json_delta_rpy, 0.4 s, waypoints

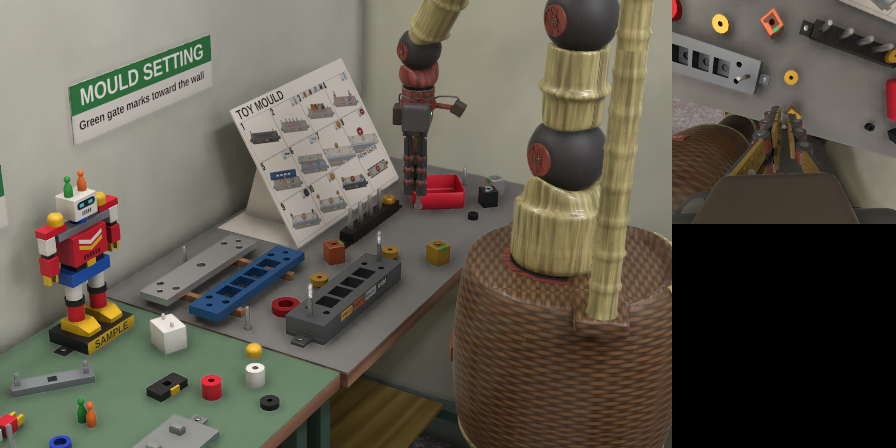R 300 -333 178, -1 -1 -100, -4 -100 1, 8. Base. Camera 149 1698 1017, 14 -90 -42, -99 -15 0

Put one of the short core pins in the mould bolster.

{"arm": {"position": {"x": 74.0, "y": 137.4, "z": 5.0}, "rotation": {"roll": 0.6, "pitch": -0.3, "yaw": 0.1}, "grip": 0.04}, "base": {"forward": 0.1, "left": -0.2, "turn_left": 0.0}}
